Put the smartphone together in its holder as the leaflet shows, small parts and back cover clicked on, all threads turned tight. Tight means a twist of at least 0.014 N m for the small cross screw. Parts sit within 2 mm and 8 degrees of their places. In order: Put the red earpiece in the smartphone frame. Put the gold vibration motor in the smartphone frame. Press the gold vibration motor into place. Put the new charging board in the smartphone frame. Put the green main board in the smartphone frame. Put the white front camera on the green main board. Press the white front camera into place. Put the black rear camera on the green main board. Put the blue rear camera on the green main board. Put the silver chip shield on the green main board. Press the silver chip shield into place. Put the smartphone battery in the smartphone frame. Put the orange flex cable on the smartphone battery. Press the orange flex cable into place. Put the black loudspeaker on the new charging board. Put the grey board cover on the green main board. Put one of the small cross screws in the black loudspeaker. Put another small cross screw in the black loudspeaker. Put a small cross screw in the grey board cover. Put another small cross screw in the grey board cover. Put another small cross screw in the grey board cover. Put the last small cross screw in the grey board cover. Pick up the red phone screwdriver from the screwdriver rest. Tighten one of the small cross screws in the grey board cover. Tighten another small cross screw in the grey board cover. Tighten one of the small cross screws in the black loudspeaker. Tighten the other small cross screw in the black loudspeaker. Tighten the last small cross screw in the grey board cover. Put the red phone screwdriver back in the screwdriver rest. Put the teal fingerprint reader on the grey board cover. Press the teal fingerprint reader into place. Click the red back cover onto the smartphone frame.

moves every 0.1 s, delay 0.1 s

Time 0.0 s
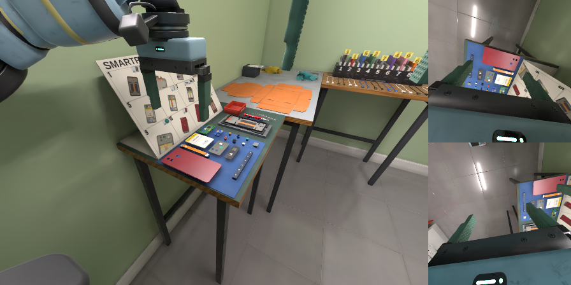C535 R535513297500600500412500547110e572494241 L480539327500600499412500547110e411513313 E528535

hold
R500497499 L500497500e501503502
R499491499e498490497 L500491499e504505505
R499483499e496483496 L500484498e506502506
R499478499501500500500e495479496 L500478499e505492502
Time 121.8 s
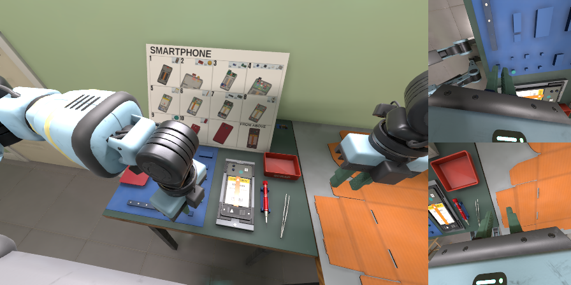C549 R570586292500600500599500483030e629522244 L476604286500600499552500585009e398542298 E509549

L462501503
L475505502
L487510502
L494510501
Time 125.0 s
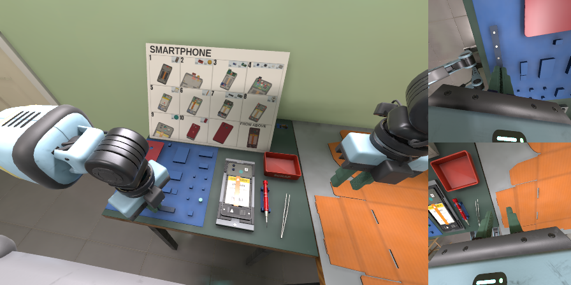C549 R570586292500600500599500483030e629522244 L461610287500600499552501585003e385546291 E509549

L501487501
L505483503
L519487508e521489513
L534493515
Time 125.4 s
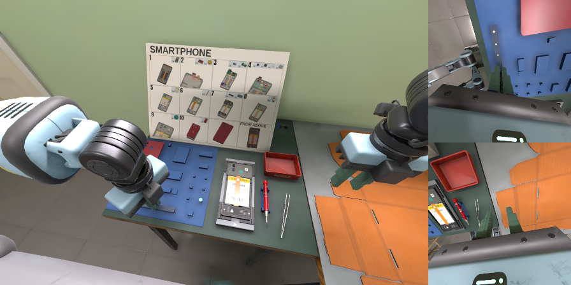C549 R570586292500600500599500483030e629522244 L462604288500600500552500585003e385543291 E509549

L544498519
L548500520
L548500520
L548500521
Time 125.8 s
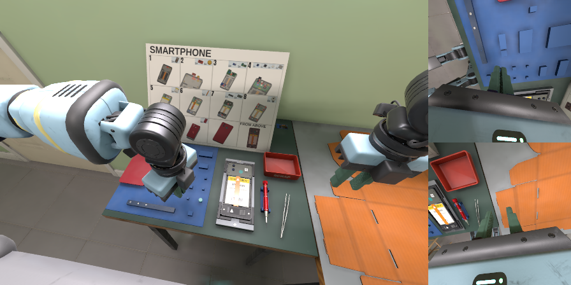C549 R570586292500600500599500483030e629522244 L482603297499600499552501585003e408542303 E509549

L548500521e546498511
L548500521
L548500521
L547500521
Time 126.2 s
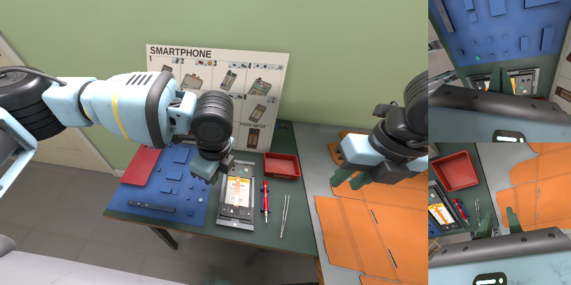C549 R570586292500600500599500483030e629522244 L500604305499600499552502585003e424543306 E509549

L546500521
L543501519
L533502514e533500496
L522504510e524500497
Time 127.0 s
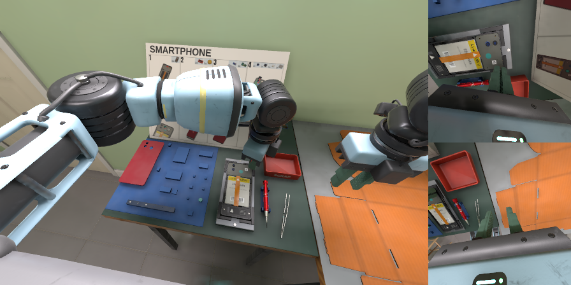C549 R570586292500600500599500483030e629522244 L526606316500600499552501585003e451545305 E509549

hold
hold
hold
L500500499500505500500
L500500499500509500500
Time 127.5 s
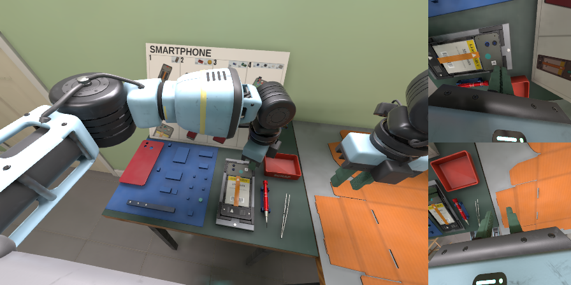C549 R570586292500600500599500483030e629522244 L527606316500600499553501585003e451545305 E509549

L500500500500506500500
L500500500500502500500
hold
hold
hold
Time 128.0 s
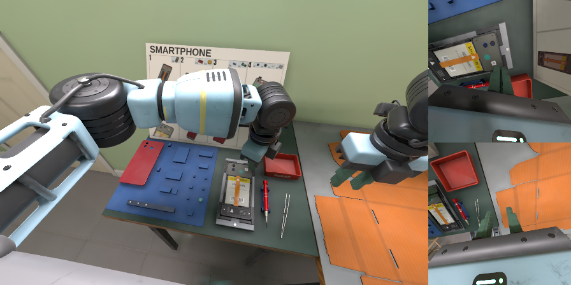C549 R570586292500600500599500483030e629522244 L527606316500600499559501581003e451545305 E509549

L500502500
L500503500
L500503500
hold
L500501500
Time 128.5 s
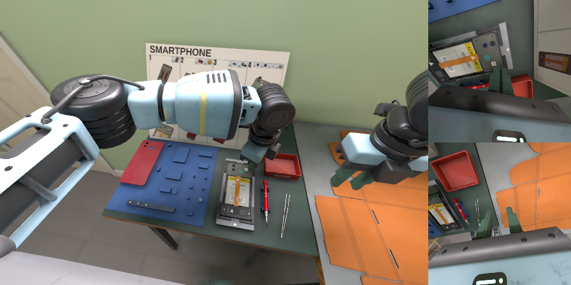C549 R570586292500600500599500483030e629522244 L527607316500600499559501581003e451545305 E509549

hold
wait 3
L500500500500500500510
L500500500500500500507
hold
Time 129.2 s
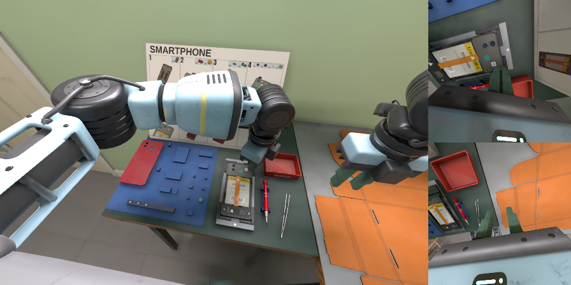C549 R570586292500600500599500483030e629522244 L527607316500600499559501581009e451546305 E509549

hold
L500498500
L499494500
L494491499500495500500
L486492496500485500500
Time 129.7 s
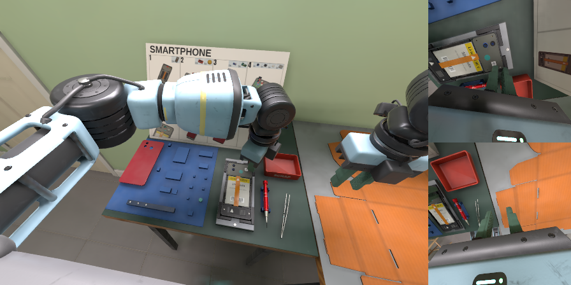C549 R570586292500600500599500483030e629522244 L526605316500600499558501581009e450544305 E509549

L478496494500475500500e476494503
L471499492500468500500e470495503
L468500491499464500500e467497503
L466501490499463500500
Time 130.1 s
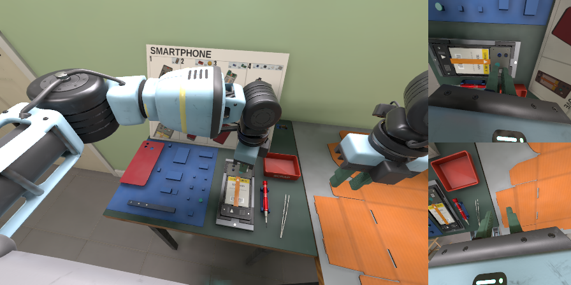C549 R570587292500600500599500483030e629522244 L518605314500600500529500596009e441544306 E509549

L466499491500463500500
L466499491500463500500
L466500491499463500500
L467500491499463500500e467497495
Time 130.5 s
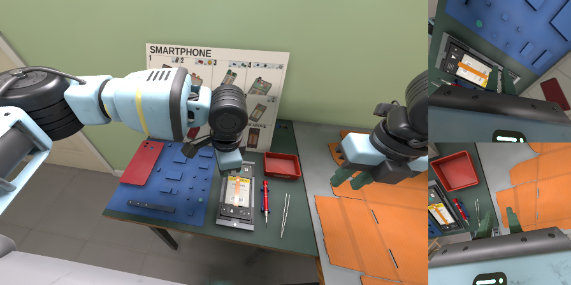C549 R570586292500600500599500483030e629522244 L503604309501600499474501597009e426543306 E509549

L467500490499462501500
L467500490500462501500
L466501491500463500500
L466500491500463500500e466499489
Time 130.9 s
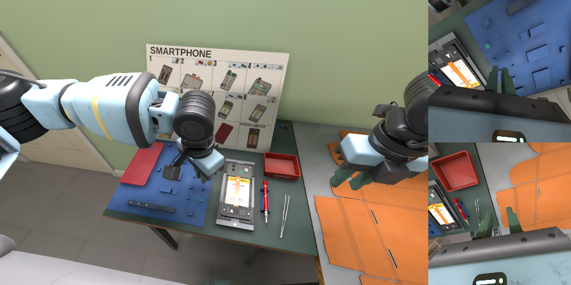C549 R570586292500600500599500483030e629522244 L488604305500600499426501567009e412543304 E509549

L466500491499463500500e466499487
L466500491499463500500e467499485
L466500491500463500500e467499483
L466500490500463501500e468500482
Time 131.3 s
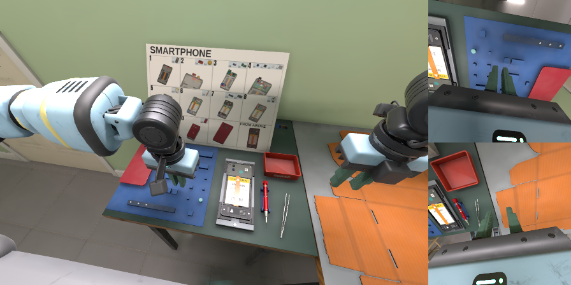C549 R570586292500600500599500483030e629522244 L473604301501600499402501518009e396543298 E509549

L467500490499463501500e470501481
L467500491500462500500e467501477
L466500491500462500500e469499475
L466500490500463500500
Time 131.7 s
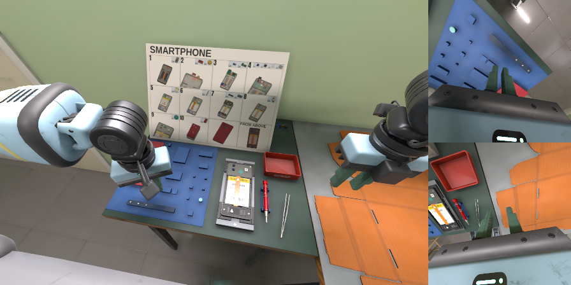C549 R570586292500600500599500483030e629522244 L457604296501600500410500456009e379543286 E509549

L469501491500465500500
L473502493500468500500
L480505495499477501500
L488509497499488501500
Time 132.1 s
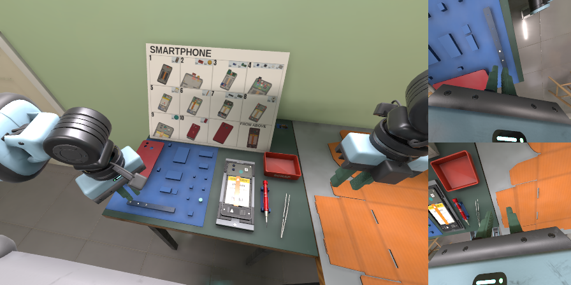C549 R570586292500600500599500483030e629522244 L445604293501600500439500421009e370543277 E509549

L495509498500496500500
hold
L500501500
hold
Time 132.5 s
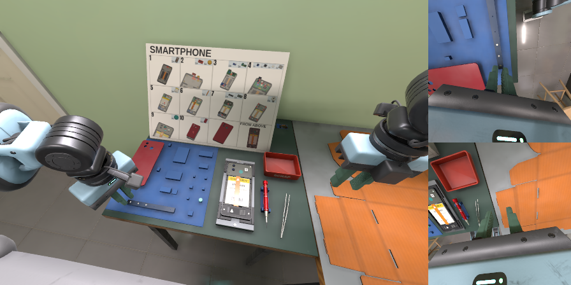C549 R570586292500600500599500483030e629522244 L442607292500600500448500415009e368545274 E509549

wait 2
L500503500
L501506499
L501506499
L500505500
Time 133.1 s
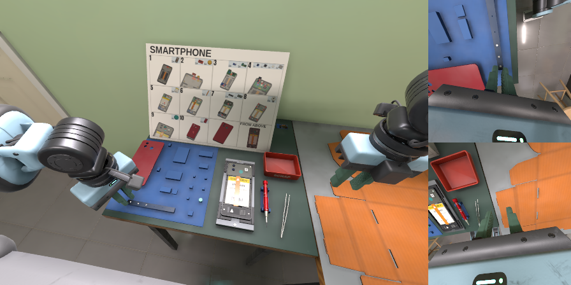C549 R570586292500600500599500483030e629522244 L442608292500600500448500415009e368545274 E509549

hold
hold
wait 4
L499500501
hold
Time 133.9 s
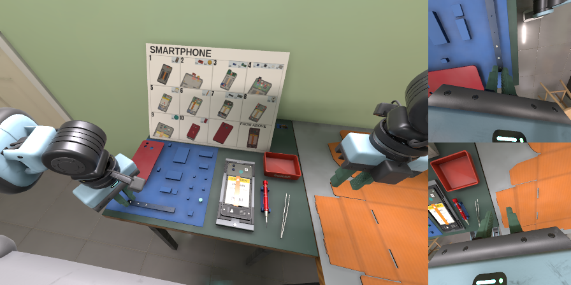C549 R570586292500600500599500483030e629522244 L442610292500600500448500415009e368546274 E509549

hold
hold
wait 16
L500500500500506500500
L500500501500510500500
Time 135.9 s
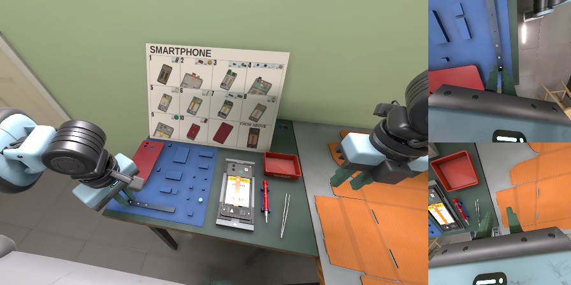C549 R570586292500600500599500483030e629522244 L442610292500600500445500417009e368546274 E509549

L500500501500507500500
hold
hold
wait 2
L500500500500506500500
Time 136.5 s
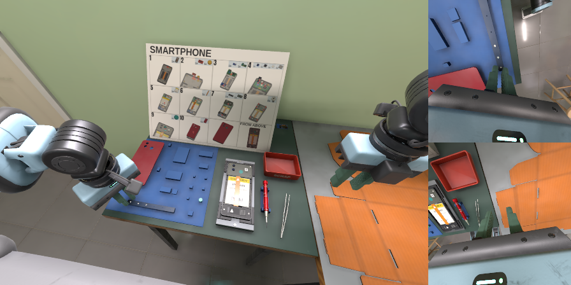C549 R570586292500600500599500483030e629522244 L442610292500600500440500420009e368546274 E509549

L500500501500511500500
L500500501500508500500
hold
hold
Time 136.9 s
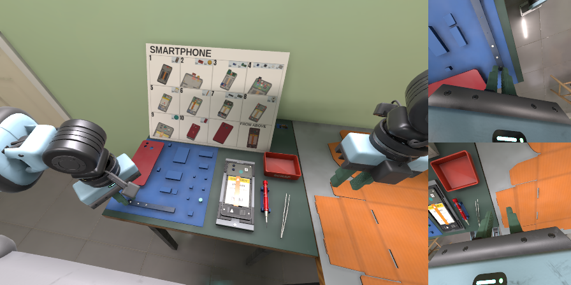C549 R570586292500600500599500483030e629522244 L442610293500600500432500427009e368546274 E509549

hold
hold
L500500500500505500500e501495501
L500500501500509500500e501496501
L500500501500507500500
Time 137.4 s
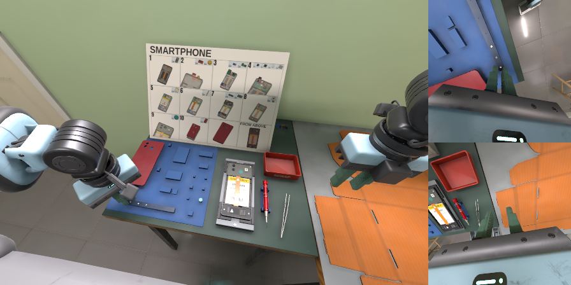C549 R570586292500600500599500483030e629522244 L442610293500600500427500432009e368545274 E509549

L500500500
hold
hold
hold
L500500500500500500497
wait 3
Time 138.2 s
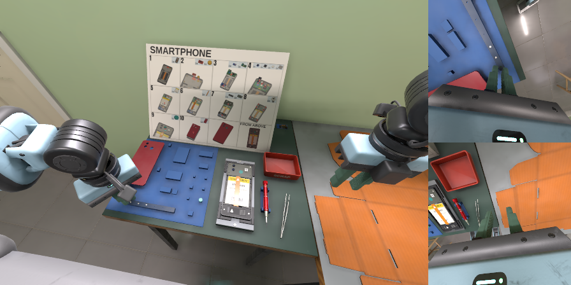C549 R570586292500600500599500483030e629522244 L442610293500600499425500434009e368545274 E509549

hold
L500500500500500500497
hold
hold
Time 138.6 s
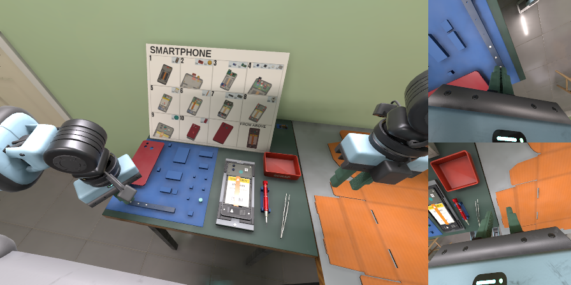C549 R570586292500600500599500483030e629522244 L442610293500600499425500434002e368545274 E509549

L500500500500500500507
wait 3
L500500500500500500507
hold
hold
L500497500
L501493500
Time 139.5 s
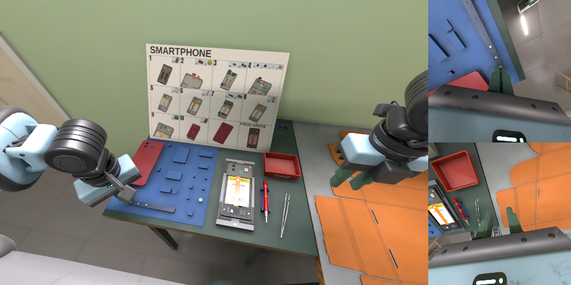C549 R570586292500600500599500483030e629522244 L442610293500600499425500434003e368545274 E509549

L502487501
L505483503
L519487508500497500500
L534493514500495500500
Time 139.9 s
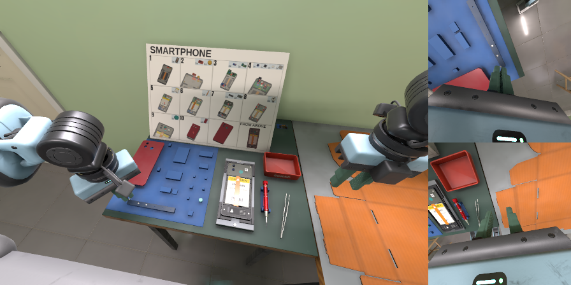C549 R570586292500600500599500483030e629522244 L443605293500600500425500434003e369543275 E509549

L544498519500494500500e541496539
L548500520500494500500
L549500520500494500500
L549500520500494499500
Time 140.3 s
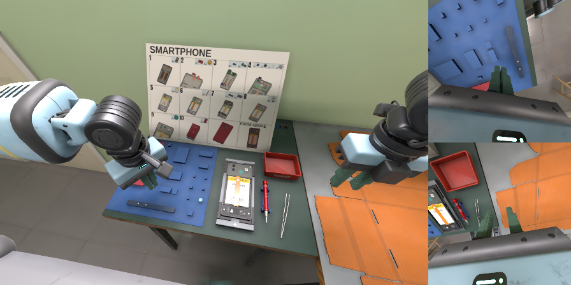C549 R570586292500600500599500483030e629522244 L463603302500600499432499427003e390542294 E509549

L548500520501494499500
L548500520501494500500e546499520
L548500520500494500500e548498517
L548500521500494500500e547500513
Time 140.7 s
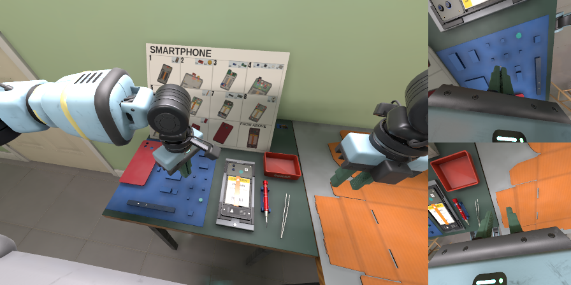C549 R570586292500600500599500483030e629522244 L481603309500600499438499421003e406543302 E509549

L546500520501494499500e547501510
L543500518501495499500
L533502514501496500500
L523503510501497500500
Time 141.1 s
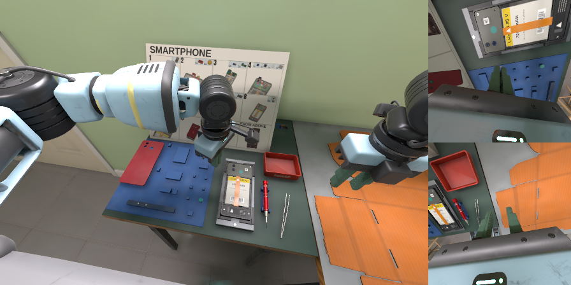C549 R570586292500600500599500483030e629522244 L501603318500600499445499416003e426543306 E509549

L512507506
L505509503
L501507501
hold
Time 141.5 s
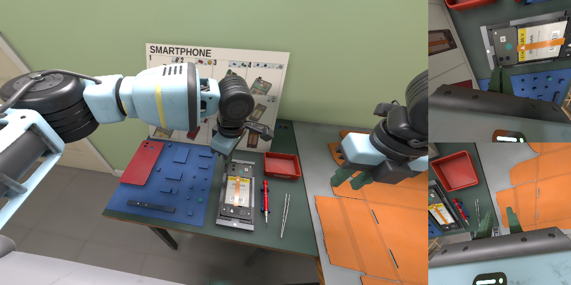C549 R570586292500600500599500483030e629522244 L508606321500600499447500415003e433545307 E509549

hold
hold
hold
L500500500500506500500
L500500500500512500500
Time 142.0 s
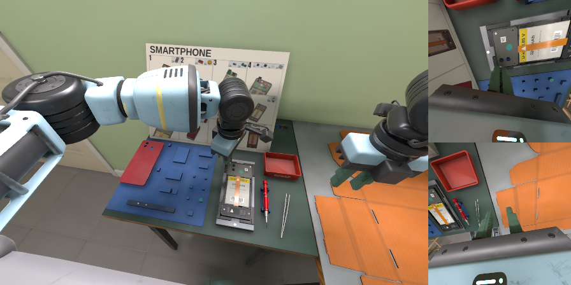C549 R570586292500600500599500483030e629522244 L508606321500600500446500416003e433545307 E509549

L500500500500509500500
hold
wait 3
L500501500
L500502500
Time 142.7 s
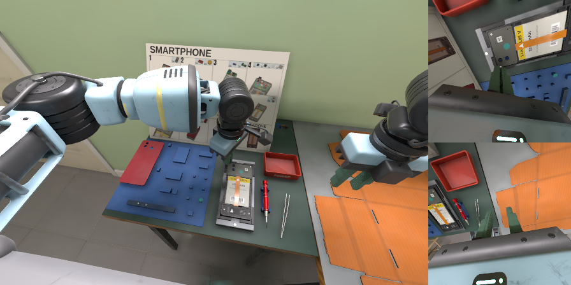C549 R570586292500600500599500483030e629522244 L508606321500600500438500421003e433545307 E509549

L500503500
hold
hold
hold
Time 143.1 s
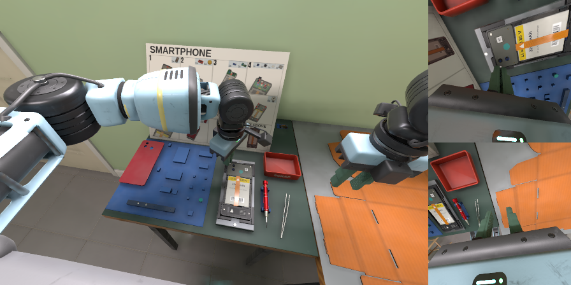C549 R570586292500600500599500483030e629522244 L508607321500600500438500421003e433546307 E509549

hold
hold
hold
L500501500
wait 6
L500501500500500500510
L500501500500500500507
hold
hold
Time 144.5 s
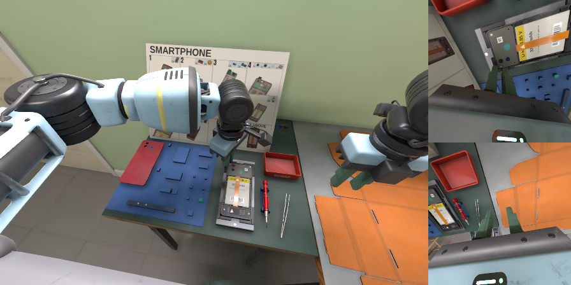C549 R570586292500600500599500483030e629522244 L508607321500600500438500421009e433546307 E509549

L500498500
L499494500
L494491497
L486492493500499500500
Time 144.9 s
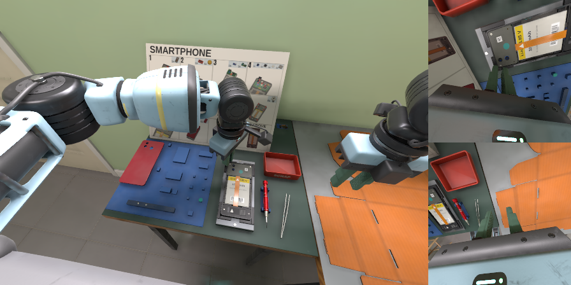C549 R570586292500600500599500483030e629522244 L508606321500600500438500421009e433545307 E509549

L476495489e474493498
L466498484500498500500e463494496
L458500480500497500500e455497493
L454501477499497500500e452500490
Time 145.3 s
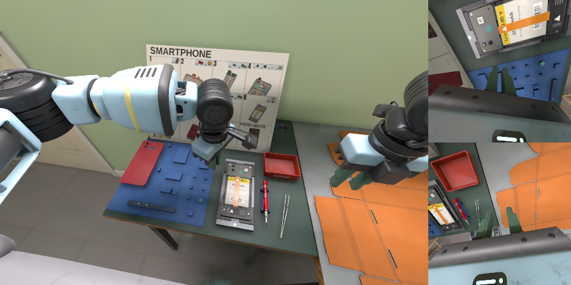C549 R570586292500600500599500483030e629522244 L496605315500600500440500420009e422543306 E509549

L453499477499498500500e453499487
L453500477500498501500e453499484
L452500477500497501500e453499480
L452500477499497500500e454498476
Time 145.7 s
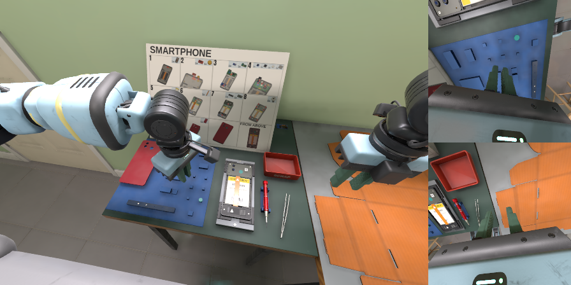C549 R570586292500600500599500483030e629522244 L475604305500600500443500418009e402543300 E509549

L453500477499498500500e454500472
L454500478499498500500e455501468
L460500480499498500500
L469502484500498501500
